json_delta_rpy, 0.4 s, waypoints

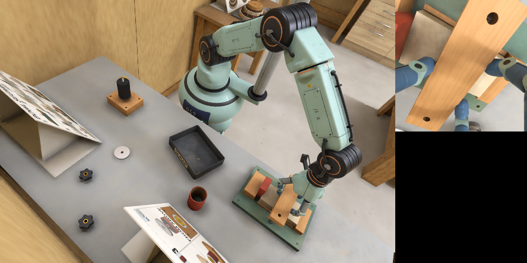R 294 498 940, 0 1 -100, 10 100 1, 60, tips 0 -40 146, 31 19 146, -32 19 147. Base. Camera 757 289 1609, -59 -22 -77, -51 85 16

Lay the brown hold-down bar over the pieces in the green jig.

{"arm": {"position": {"x": 0.0, "y": 0.1, "z": -5.9}, "grip": 0.32, "thumb": {"thumb_x": 0.0, "thumb_y": 9.7, "thumb_z": -1.9}, "index": {"index_x": -3.1, "index_y": -5.2, "index_z": -1.2}, "middle": {"middle_x": 3.6, "middle_y": -6.7, "middle_z": -1.5}}, "base": {"forward": -0.1, "left": -0.2, "turn_left": 0.0}}
